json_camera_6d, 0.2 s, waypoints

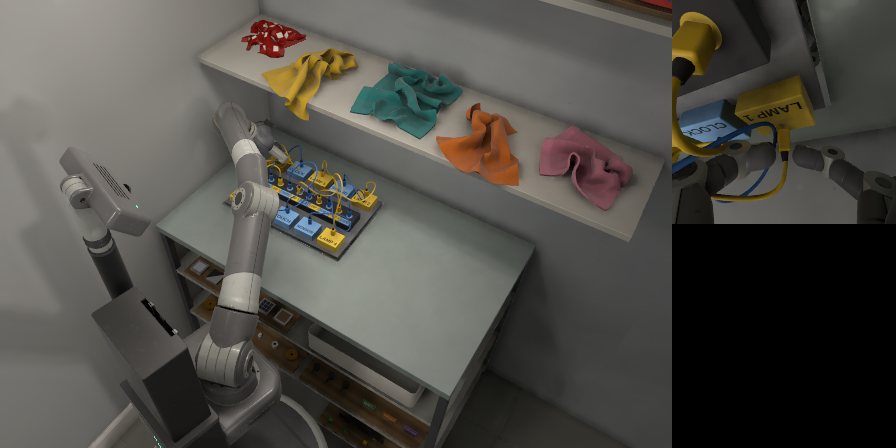R -185 -249 1994, 50 25 83, -54 -66 52, 15, tips 0 -20 158, 30 123 158, 0 18 160, -30 123 158. Base. Camera 1381, 0 -67 -74
{"arm": {"position": [-0.185, -0.249, 1.994], "rotation": [-0.676, 0.710, 0.198, -0.539, -0.659, 0.523], "gripper": 0.015, "thumb": [0.000, -0.020, 0.158], "index": [0.030, 0.123, 0.158], "middle": [0.000, 0.018, 0.160], "ring": [-0.030, 0.123, 0.158]}, "base": [0.000, 0.000, 0.000]}

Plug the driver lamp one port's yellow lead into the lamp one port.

{"arm": {"position": [-0.187, -0.253, 1.990], "rotation": [-0.733, 0.672, 0.108, -0.540, -0.671, 0.507], "gripper": 0.015, "thumb": [0.000, -0.021, 0.158], "index": [0.030, 0.125, 0.156], "middle": [0.000, 0.017, 0.160], "ring": [-0.030, 0.124, 0.158]}, "base": [0.000, 0.000, 0.000]}
